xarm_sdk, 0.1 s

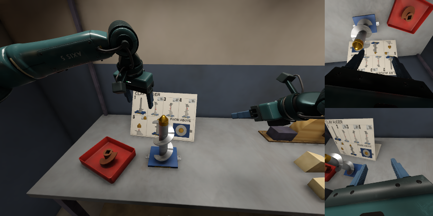R 476 -283 1186, 73 27 -63, 34 -94 -1, 68. L 479 107 1227, 33 -1 -94, 32 94 10, 80. Base. Camera 120 5 1410, 87 4 -50, 5 -100 0
right.set_servo_cartesian([476.1, -283.1, 1186.1, -179.5, -50.6, 19.6])
right.set_gripper_position(522)
left.set_servo_cartesian([479.3, 107.1, 1226.8, 173.9, 18.4, 159.3])
left.set_gripper_position(617)
base.move(0.0, 0.0, 0.0)

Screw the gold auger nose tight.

right.set_servo_cartesian([476.1, -283.2, 1186.0, -179.6, -50.6, 19.6])
left.set_servo_cartesian([470.6, 149.0, 1231.3, 170.7, 26.1, 158.1])
base.move(-0.1, -0.1, 0.0)
